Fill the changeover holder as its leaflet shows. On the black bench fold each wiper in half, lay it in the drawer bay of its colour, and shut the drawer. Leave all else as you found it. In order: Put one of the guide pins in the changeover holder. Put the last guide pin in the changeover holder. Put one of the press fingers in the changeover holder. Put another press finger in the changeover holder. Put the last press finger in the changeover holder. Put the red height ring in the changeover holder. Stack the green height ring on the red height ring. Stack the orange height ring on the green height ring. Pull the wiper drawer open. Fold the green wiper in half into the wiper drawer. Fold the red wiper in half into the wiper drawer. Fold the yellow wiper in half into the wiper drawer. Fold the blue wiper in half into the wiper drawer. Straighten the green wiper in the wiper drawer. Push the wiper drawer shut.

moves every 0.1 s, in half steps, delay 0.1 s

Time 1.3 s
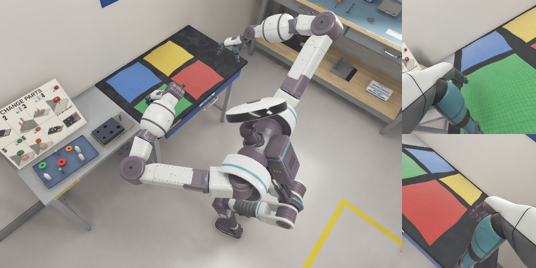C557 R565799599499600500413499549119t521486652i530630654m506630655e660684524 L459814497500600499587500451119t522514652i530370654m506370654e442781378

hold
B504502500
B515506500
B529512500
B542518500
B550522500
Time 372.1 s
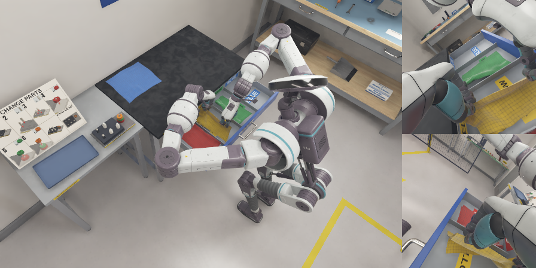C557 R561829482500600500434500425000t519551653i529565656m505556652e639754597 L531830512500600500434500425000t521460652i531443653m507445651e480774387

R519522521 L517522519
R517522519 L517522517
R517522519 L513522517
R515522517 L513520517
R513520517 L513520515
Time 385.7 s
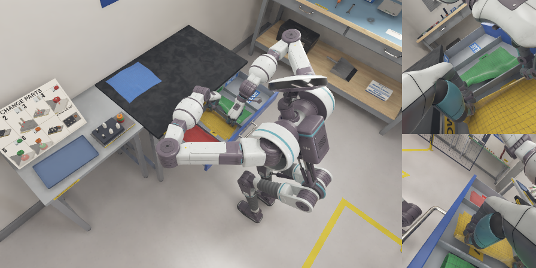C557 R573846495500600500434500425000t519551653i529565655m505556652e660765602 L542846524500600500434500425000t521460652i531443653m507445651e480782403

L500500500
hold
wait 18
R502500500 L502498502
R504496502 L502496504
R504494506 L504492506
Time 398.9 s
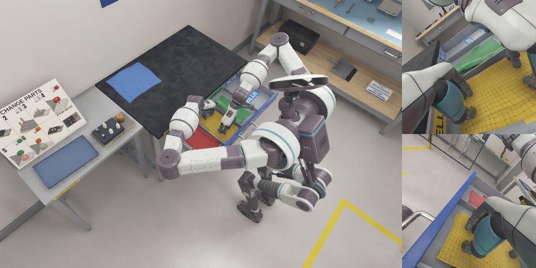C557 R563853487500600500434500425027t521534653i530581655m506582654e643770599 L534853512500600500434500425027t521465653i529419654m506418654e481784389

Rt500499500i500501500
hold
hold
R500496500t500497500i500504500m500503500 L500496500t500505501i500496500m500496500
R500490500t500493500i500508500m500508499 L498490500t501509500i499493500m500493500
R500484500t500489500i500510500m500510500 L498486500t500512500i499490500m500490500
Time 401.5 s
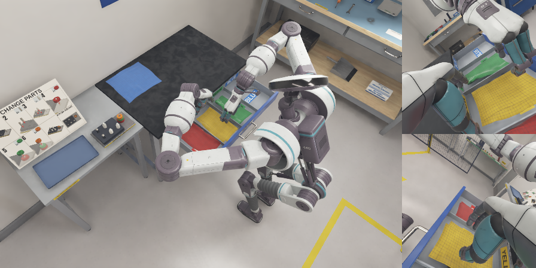C557 R565823492499600500434500425057t521519653i530596654m506597654e652751599 L525820506500600501434500425119t521513652i530370654m506370655e481771380

R501468522e528486503 L468482501
R501478524e526492501 L464494504
R495480528 L458492510
R489482534 L449494514500500502500
R482482537 L441494517
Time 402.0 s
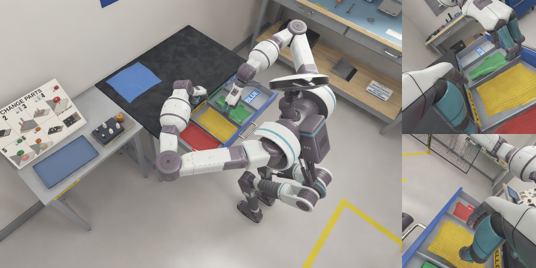C557 R565816498500600500434500425057t521519653i530596654m506597654e660748600 L515816507500600500434500425119t521513652i530370654m506370655e481769379

R476482543 L435494521
R472484549 L431494525502500502500
R466484553e508500500 L425494529e495496524
R462484554e504498500 L421494531502500504500e495494530
R459486556e498500500 L418494532e494496536
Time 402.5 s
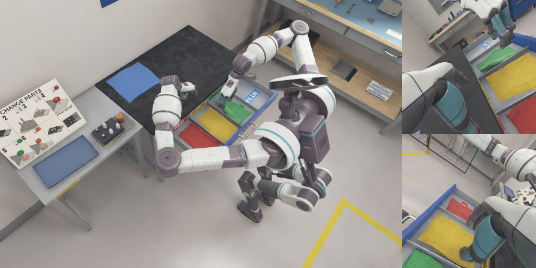C557 R558811511500600500434500425057t521519653i530596654m506597654e663749600 L497815514499600501434500425119t521513652i530370654m506370655e480770384

R455486558e494504502 L416494534502498502500e494500542
R453490560e490506500 L414496534502498504500e496502540
R451490560e486506499 L414496536e496498548
R451492556e482504499 L416496536502500504500e498500548
R454494554e480506499 L420500536502500504500e498500552
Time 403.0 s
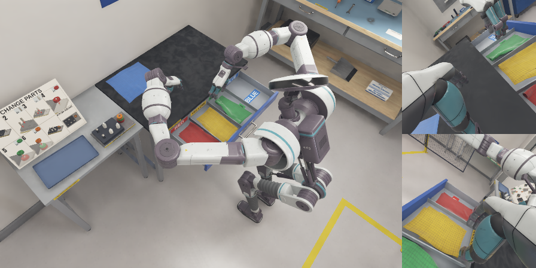C557 R546808526500600499434500425057t521519653i530596654m506597654e662750600 L474813523497600503434500425119t521513652i530370654m506370655e479770395

R454494552e480504499 L422498537502500504500e500496552
R456496548e478506499 L426500535502500504500e502498552
R458498544e478504499 L432498533502500504500e504498550
R462500540 L437500531502500504500e504496552
R464500538 L443500527
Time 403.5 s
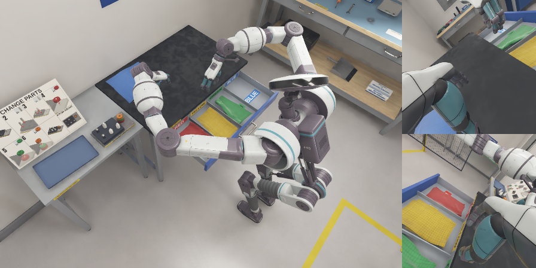C557 R534807538500600499435499424057t521519653i530596654m506597654e655751600 L455813532496600505434501425119t521513652i530370654m506370655e479770410

R462498536 L449500526502498504500
R464500534 L457500524
R467500533e480502497 L461500522502500504500
R467500531e476496495 L467502521
R467500531 L469506517
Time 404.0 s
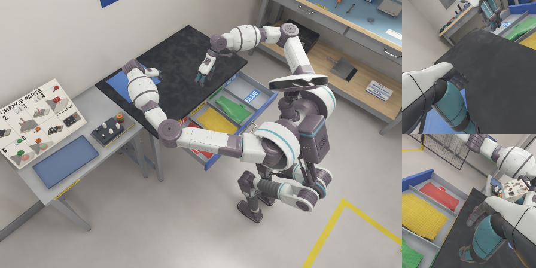C557 R525807548500600499434499424057t521519653i530596654m506597654e649753599 L443813538494600506434501425119t521513652i530370654m506370655e481769422

R469500529 L471510515
R471502527 L473514515502500502500
R471500525 L475514515
R473500525 L477514513
R473498523e478498495 L479514513
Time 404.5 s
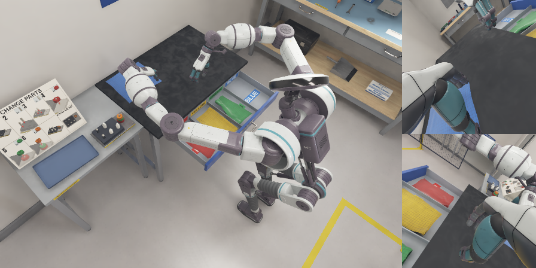C557 R517807555500600499434499424057t521519653i530596654m506597654e643755598 L435816542493600507434501425119t521513652i530370654m506370655e483770432

R473500523e482496495 L481516511500498502500
R475500521 L483518511e507498520
R475500519 L483516511502500502500e507494524
R477500517 L485514511e511504527
R479502519 L486518507e509506526
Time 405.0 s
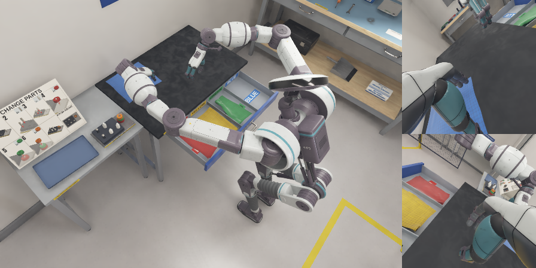C557 R510807560500600499435499424057t521519653i530596654m506597654e637754597 L431820545493599508434501425119t521513652i530370654m506370655e485770440

R477500517 L486516509e511504527
R479500515 L488516507500500502500e509504522
R481498515 L490514508
R481498515 L490514508
R481500513 L490514508
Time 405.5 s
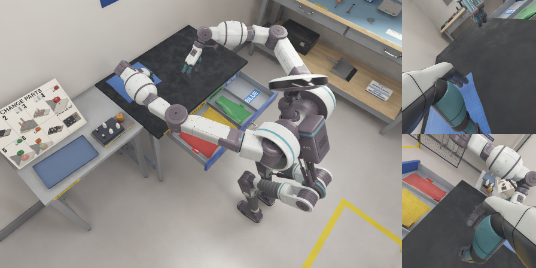C557 R505806565500600499434499424057t521519653i530596654m506597654e632755595 L427823547492599508434501425119t521513652i530370654m506370655e487771447

R481502513 L492514508502500500500
R488500507 L494510504
hold
hold
hold
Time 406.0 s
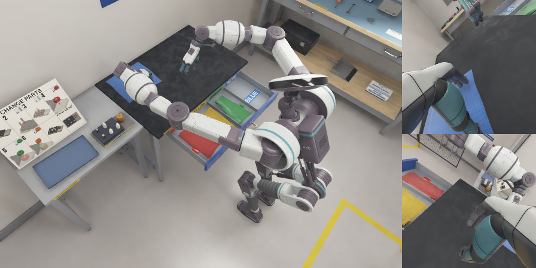C557 R502807567500600499434499424057t521519653i530596654m506597654e628756594 L426826549492599509434502425119t521513652i530370654m506370655e490772452

hold
L500500502
hold
hold
R500500500
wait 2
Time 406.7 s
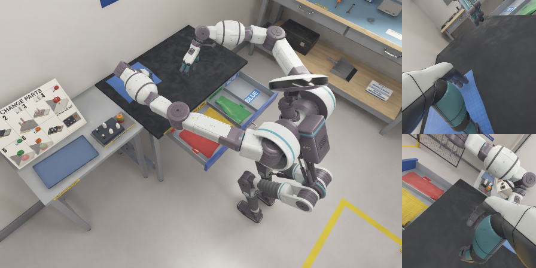C557 R502807567500600499434500424057t521519653i530596654m506597654e628756594 L426826549492599509434502425119t521513652i530370654m506370655e490772452

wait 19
L500502500
L500504500
L500506500
L500508500498500502500
L500508500
L500508502
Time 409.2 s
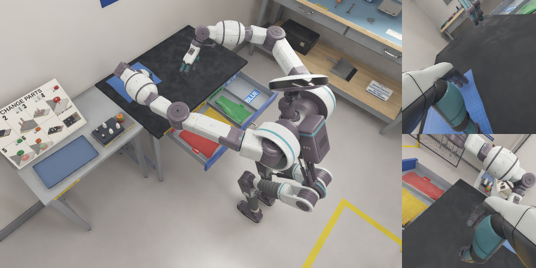C557 R502807567500600499434500424057t521519653i530596654m506597654e628756594 L426827549491599509434501425119t521513652i530370654m506370655e490773452

L500510502
L502510500
L500508500
L500506500
L500500500t501501500
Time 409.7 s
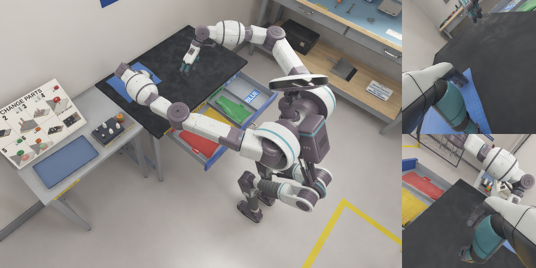C557 R502807567500600499434500424057t521519653i530596654m506597654e628756594 L426829549491599508434500425119t521513652i530370653m506370655e490774452

hold
hold
hold
hold
hold
hold
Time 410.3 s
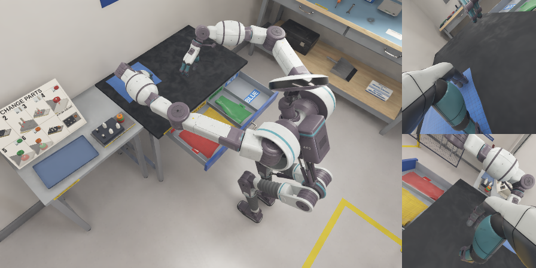C557 R502807567500600499434499424057t521519653i530596654m506597654e628756594 L426829549491599508434500425119t521514652i530370654m506370655e490774452

Lt501500500
L500504500
Lt501499500
L500504500
L498506500
Lt501499500
L500506500t501498500
hold
Lt501495501
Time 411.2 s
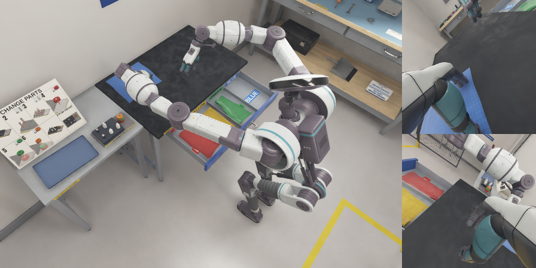C557 R502806567500600499434499424057t521519653i530596654m506597654e628756594 L426829549491599508434500425119t521514651i530370653m506370655e490774452

Lt501495501
hold
hold
Lt501497501i500501501
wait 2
Li501502501
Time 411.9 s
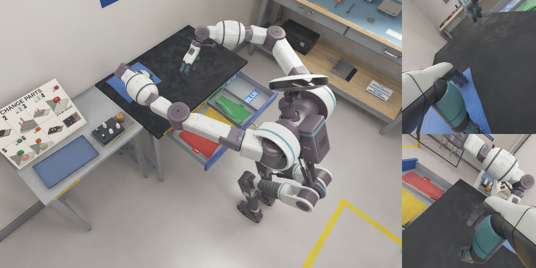C557 R502806567500600499434499424057t521519653i530596654m506597654e628756594 L426829549491599508434500425119t522511651i530369653m506370655e490774452

hold
hold
hold
hold
hold
Lt502498501
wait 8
Lt501497500
Li500501500
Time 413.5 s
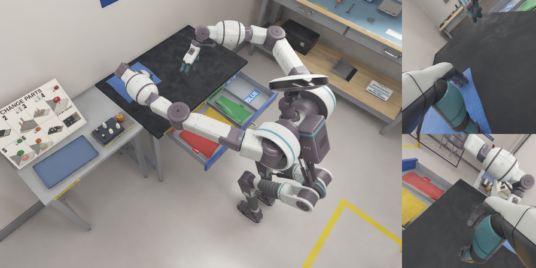C557 R502806567500600499434499424057t521519653i530596654m506597654e628756594 L426829549491599508434500425119t522511652i530370654m506370655e490774452

hold
L502506498
L504506496
L508506492
L513506489i501497499
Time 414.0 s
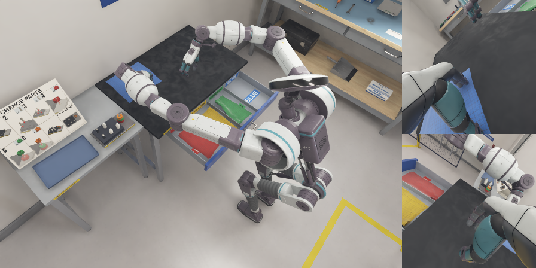C557 R502807567500600499434499425057t521519653i530596654m506597654e628756594 L426829549491599509434500425117t521509652i529374655m506370655e489774451

L517506483i502495499
L519506479i503494498
L521506479
L523506479t503500501i502497499
L523506479i501499500
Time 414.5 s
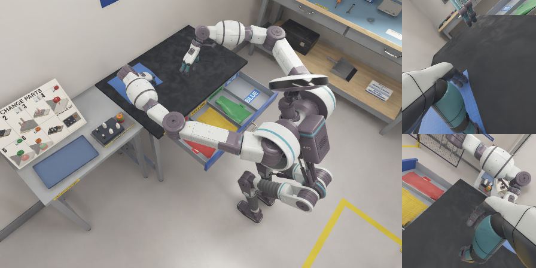C557 R502806567500600499434499424057t521519653i530596654m506597654e628756594 L431829544490599508434500425119t520509652i531369653m506370655e485776438

L523504479t505499501
L523506479t504500500i500501501
L523506477t505500500i499502501
L523506479m501500500
L521506479
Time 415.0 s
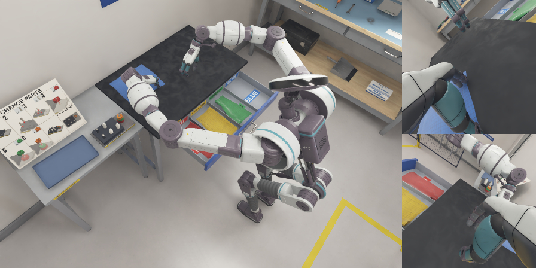C557 R502807567500600499434499424057t521519653i530596654m506597654e628756594 L437830539490599508434500425119t521509652i531369653m505370654e482778427

L523506479
L523506477
L523506479
L519506483m502500500
L515506487
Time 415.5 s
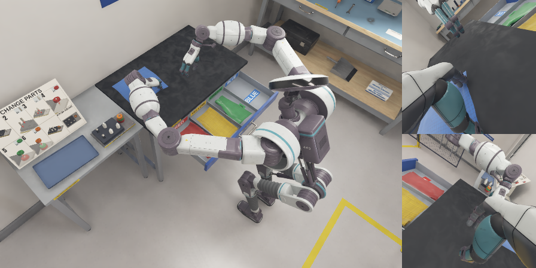C557 R502807567500600499434499424057t521519653i530596654m506597654e628756594 L442830534490599508434500425119t522509652i530370653m505370654e481779417

L511506488
L508508492t505500500
hold
hold
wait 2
Li500501500
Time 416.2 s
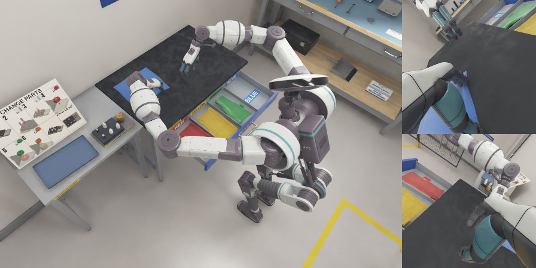C557 R502807567500600499434499424057t521519653i530596654m506597654e628756594 L444830533491599509434500425119t522509652i530370653m506369654e480780414

Lm500501500
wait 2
Lt506500500
L500500500500500500500
hold
L500498500500498498500t503499500m501500501
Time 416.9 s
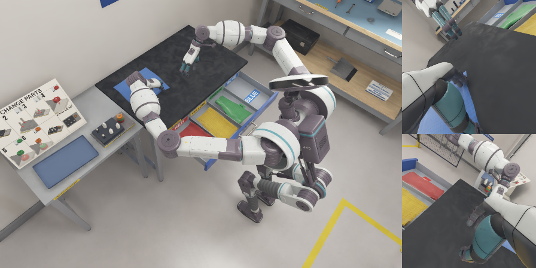C557 R502807567500600499434499424057t521519653i530596654m506597654e628756594 L444830533490599508433500425119t524510652i530370653m506370654e480780414

L500492500m500500501
L498484502500498498500t499499500
L492484508t496502501m499500500
L485490513t496503500
L479498517t496504500
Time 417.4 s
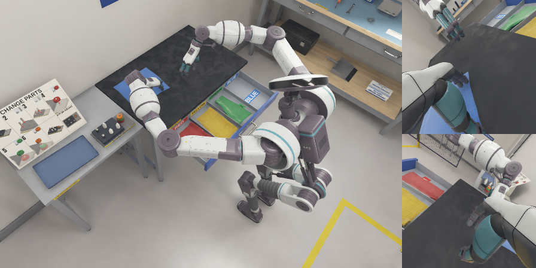C557 R502806567500600499434500424057t521519653i530596654m506597654e628756594 L444827533491599508434501424119t525510652i530371653m506370655e480779415

L477500519
L477500519
L479500519
L483504513
L488510509
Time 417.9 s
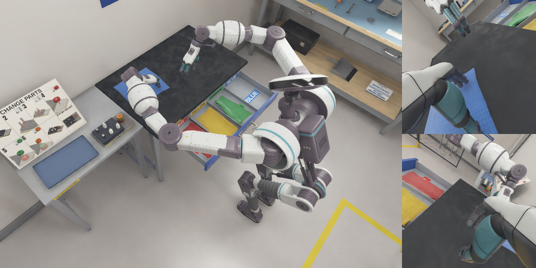C557 R502807567500600499434500424057t521519653i530596654m506597654e628756594 L438827538492599508434501425119t522514652i530371653m505370655e481779424

L494512506
L498510502
hold
hold
L500500500
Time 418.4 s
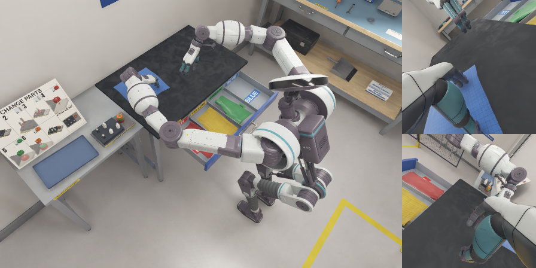C557 R502807567500600499434500424057t521519653i530596654m506597654e628756594 L436829539492599508434501424119t522514652i530371653m505370655e482779426

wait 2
L500502500
hold
L500504502
L500504502
L500506502
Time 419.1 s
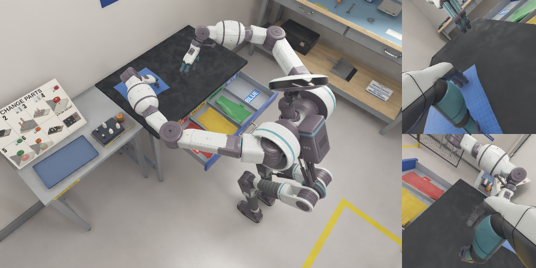C557 R502807567500600499434500424057t521519653i530596654m506597654e628756594 L436829539491599508434500424119t522514652i530371653m505370655e482780427

L498506500
L498506500
L500500500
Lm500500499
hold
hold
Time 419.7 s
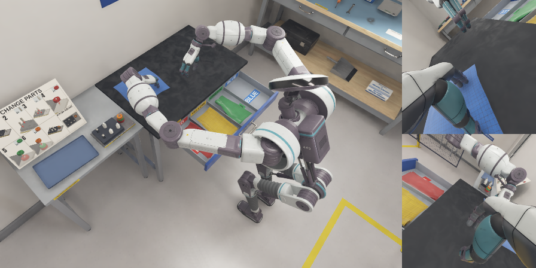C557 R502807567500600499434500424057t521519653i530596654m506597654e628756594 L436829540491599508434500424119t522514652i530370653m505370654e482780427

hold
hold
L500502500
L500504500
L498506500
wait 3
L500506498
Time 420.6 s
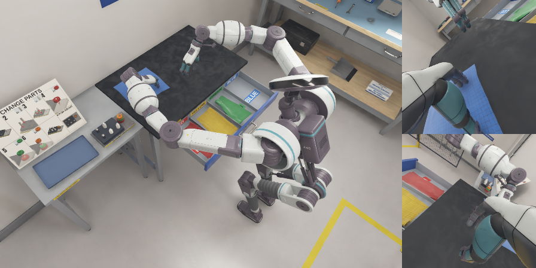C557 R502806567500600499434499424057t521519653i530596654m506597654e628756594 L436829539491599508434500424119t522514652i530370653m505370654e482780427

L502506496
L504506494
L506504492
L510504490i500501500
L513506489t503500500i500503500
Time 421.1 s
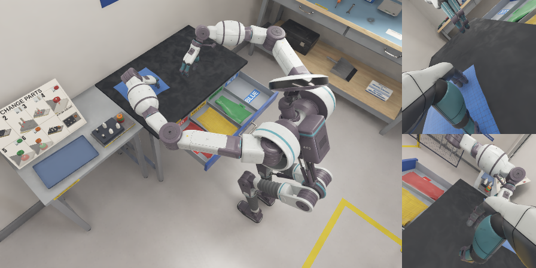C557 R502807567500600499434499425057t521519653i530596654m506597654e628756594 L437830538491599508434500425119t519514652i530370653m505370654e482780425

L515506487i500504501
L515504487t505499501i501505502
L515504487i501507503m501500501
L515506487t505499501i501508502
L515506487i501507502
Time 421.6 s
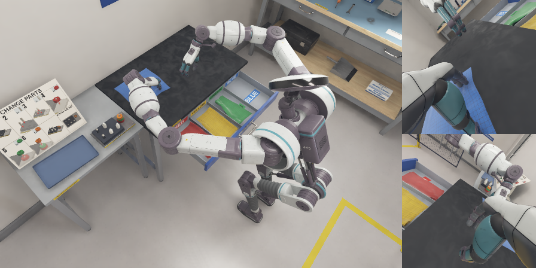C557 R502807567500600499434499424057t521519653i530596654m506597654e628756594 L441829535491599508435500424119t521514652i529374655m506369654e481781419

L515506487i502506502
L515506485i502505502
L513508485i502504501
L515508485
L515508487i503502500
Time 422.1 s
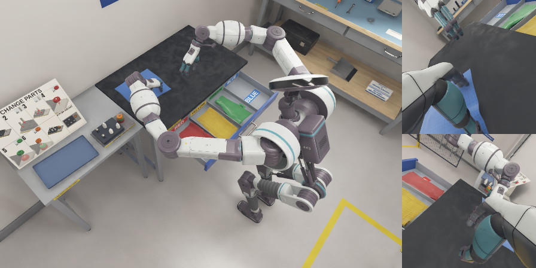C557 R502806567500600499434499424057t521519653i530596654m506597654e628756594 L444829532491599509435501424119t522514652i528379656m506370655e480782414

L515506487i503500500
L515506485i503499500
L515506485
L515506487
L515506487
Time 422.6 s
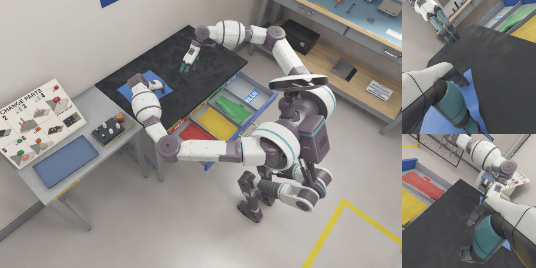C557 R502807567500600499434499424057t521519653i530596654m506597654e628756594 L448829529491599509435501424119t522514652i530378656m506370655e480783408

L515504487
L515504487
L517506487t501499501i502500500
L515506487
L515506487
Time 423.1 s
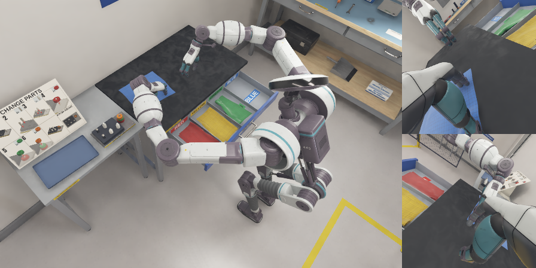C557 R502807567500600499434499424057t521519653i530596654m506597654e628756594 L452829526491599509435501424119t523514652i530378656m506370655e480783404

L515504487t500499500
L515504489
L510506490t499501500
L506506494i501501500
L504504496t499501500
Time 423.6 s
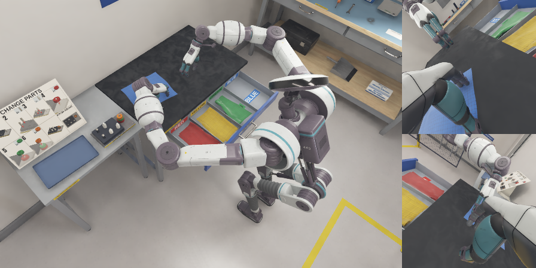C557 R502806567500600499434499424057t521519653i530596654m506597654e628756594 L455830523492599509435501424119t522513652i530377655m506370655e480784399

L504504498
Li501502501
Li501503501
hold
L500500500500500500500t500497501i501504500m500504499
Lt500493501i500505499m500507499
